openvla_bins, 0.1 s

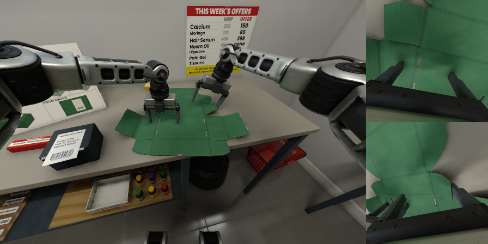R 103 -90 562, -32 70 64, 95 25 20, 110. L -84 -7 532, 0 74 67, 100 2 -2, 110. Base. Head 0 42. Camera 366, 0 -74 -67

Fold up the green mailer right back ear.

123 125 125 128 127 129 206 128 128 128 128 128 128 255 128 128 128 128 128
